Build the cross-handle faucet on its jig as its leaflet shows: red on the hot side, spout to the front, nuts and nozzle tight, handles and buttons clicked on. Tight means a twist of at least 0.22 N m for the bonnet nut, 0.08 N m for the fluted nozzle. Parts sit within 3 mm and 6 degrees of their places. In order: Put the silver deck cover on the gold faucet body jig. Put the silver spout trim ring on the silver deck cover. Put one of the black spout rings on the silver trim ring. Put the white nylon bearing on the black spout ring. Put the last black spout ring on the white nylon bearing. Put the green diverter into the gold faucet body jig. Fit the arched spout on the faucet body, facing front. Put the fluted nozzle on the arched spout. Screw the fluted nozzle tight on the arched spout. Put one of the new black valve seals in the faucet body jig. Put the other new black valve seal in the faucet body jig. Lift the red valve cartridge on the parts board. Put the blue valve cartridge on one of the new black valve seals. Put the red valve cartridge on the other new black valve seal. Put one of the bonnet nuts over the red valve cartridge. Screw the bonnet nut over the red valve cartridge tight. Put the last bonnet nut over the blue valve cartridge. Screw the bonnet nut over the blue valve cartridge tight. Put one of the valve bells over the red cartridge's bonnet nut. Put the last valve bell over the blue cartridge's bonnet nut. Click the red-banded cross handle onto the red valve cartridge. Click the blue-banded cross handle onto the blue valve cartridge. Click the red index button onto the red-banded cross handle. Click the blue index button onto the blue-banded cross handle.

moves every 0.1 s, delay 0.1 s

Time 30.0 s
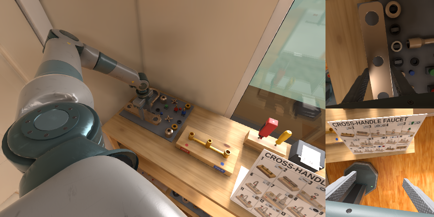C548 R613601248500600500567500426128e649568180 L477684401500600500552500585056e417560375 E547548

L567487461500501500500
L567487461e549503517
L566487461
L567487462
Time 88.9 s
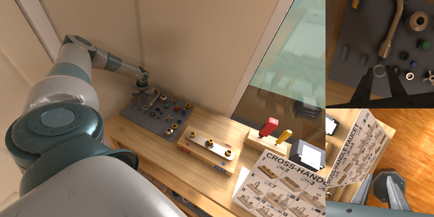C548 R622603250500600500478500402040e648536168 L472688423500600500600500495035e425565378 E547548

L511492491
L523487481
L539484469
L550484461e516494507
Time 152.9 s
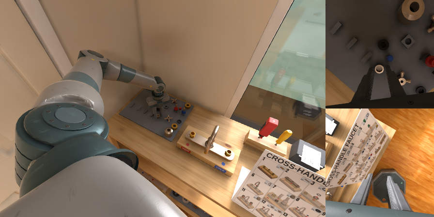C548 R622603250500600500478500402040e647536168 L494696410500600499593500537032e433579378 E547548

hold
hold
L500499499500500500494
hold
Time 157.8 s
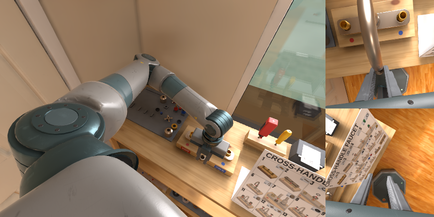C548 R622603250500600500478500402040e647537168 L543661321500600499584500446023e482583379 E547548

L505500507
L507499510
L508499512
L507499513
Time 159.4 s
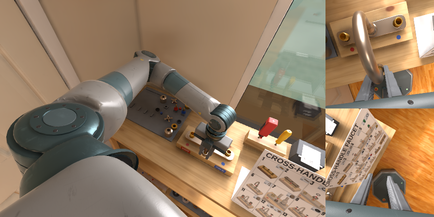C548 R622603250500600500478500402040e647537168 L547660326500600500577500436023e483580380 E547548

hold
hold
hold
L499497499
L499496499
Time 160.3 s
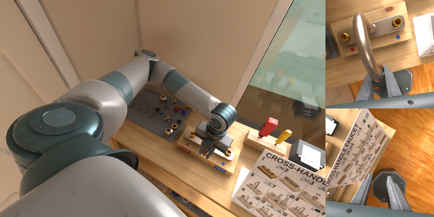C548 R622603250500600500478500402040e647537168 L547658326500600500577500436023e483579380 E547548

L499498500500492499500
L500499500500485499500
L500499499500478499500
L500499499500477500500e501503499
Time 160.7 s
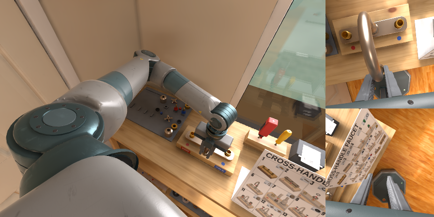C548 R622603250500600500478500402040e647537168 L547658326500600500582500443023e483579380 E547548

L500499499500482500500
hold
hold
L499499500
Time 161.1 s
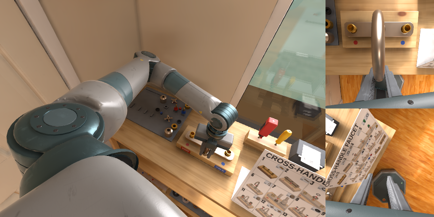C548 R622603250500600500478500402040e647537168 L547658325500600500591500459023e483580380 E547548

hold
hold
L499500500
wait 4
L499500500500500499515
L499500500500500499503
L498499499500504500500
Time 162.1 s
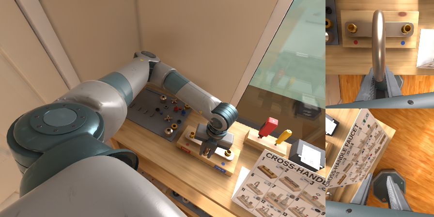C548 R622603250500600500478500402040e647537169 L547658326500600500591500460037e483580380 E547548

L496497497500512500500
L495497495500515500500
L493497494
L495498498
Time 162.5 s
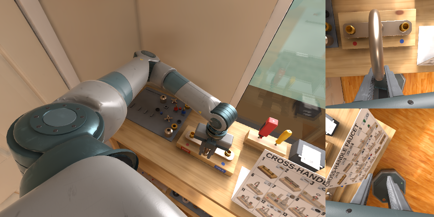C548 R622603250500600500478500402040e647537168 L547658325500600500588500452026e483580380 E547548

L500499506
L506500514
L510500520
L510500518
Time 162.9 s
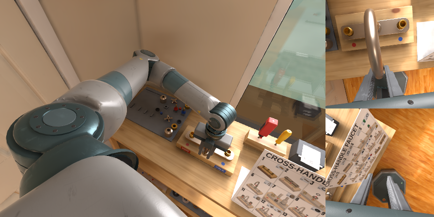C548 R622603250500600501478501402040e647537169 L547658326500600500585500447026e482579381 E547548

L509499512
L504499501
L498499491
L492499483
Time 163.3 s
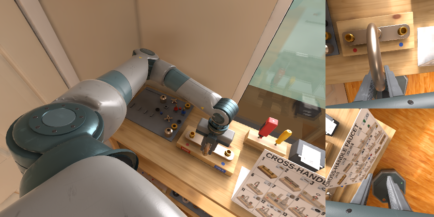C548 R622603250500600500478500402040e647537168 L549658330500600500585500448026e482578381 E547548

L488499478
L487499481
L488499488
L494499498
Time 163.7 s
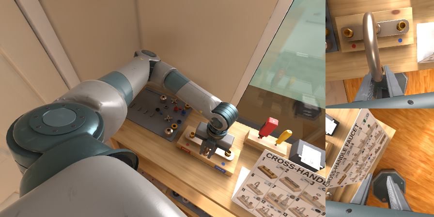C548 R622603250500600500478500402040e647536168 L547658325500600500585500447026e483580380 E547548

L500500509
L506500516
L510500521
L510499518
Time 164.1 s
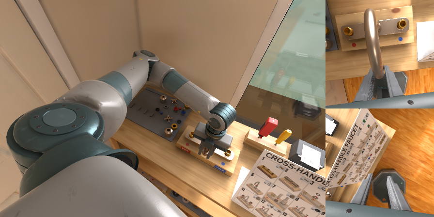C548 R622603250500600501478501402040e647537169 L546658325500600500585500447026e482579381 E547548

L509499512
L504499501
L498499491
L492499483
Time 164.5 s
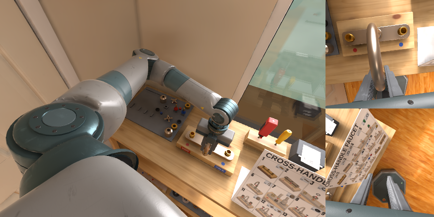C548 R622603250500600500478500402040e647537168 L550658330500600500585500448026e482579381 E547548

L488499478
L487499481
L489499488
L494500499
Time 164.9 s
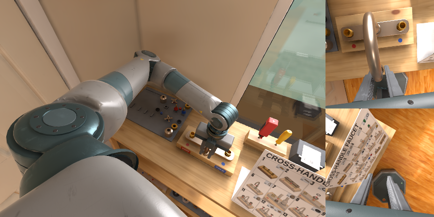C548 R622603250500600500478500402040e647536168 L547658325500600500585500447026e483580380 E547548

L500500509
L506500516
L510499521
L510499519e501492502
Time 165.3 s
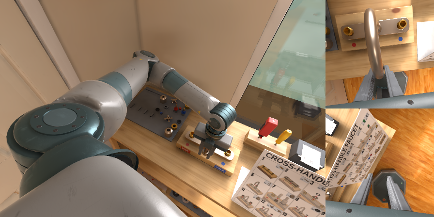C548 R622603250500600501478501402040e647537169 L547658326500600500585500447026e482580380 E547548

L509499512
L504499501
L498499490
L492499482
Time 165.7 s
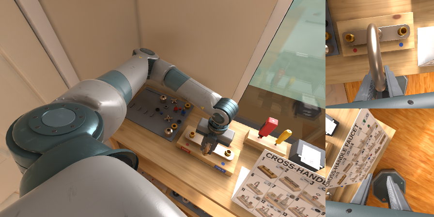C548 R622603250500600500478500402040e647537168 L550658330500600500585500448026e482578381 E547548

L488499478
L487499481
L489499488
L494500498
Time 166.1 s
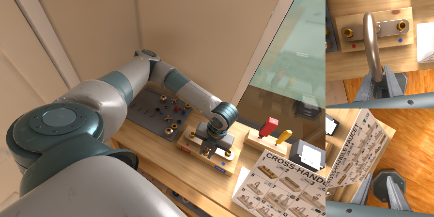C548 R622603250500600500478500402040e647536168 L547658325500600500585500447026e484579380 E547548

L500500509
L506500517
L510499521
L510499518
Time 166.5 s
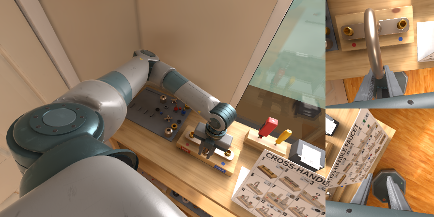C548 R622603250500600501478501402040e647536169 L546658325500600500585500447026e482579381 E547548

L509499511
L504499501
L498499490
L492499483
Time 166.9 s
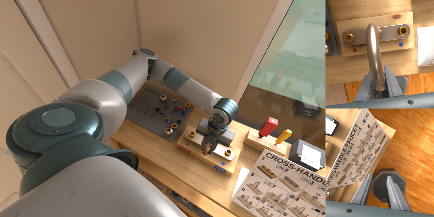C548 R622603250500600500478500402040e647537168 L550658330500600500585500448026e482578381 E547548

L488499478
L487499481
L488499488
L493499498
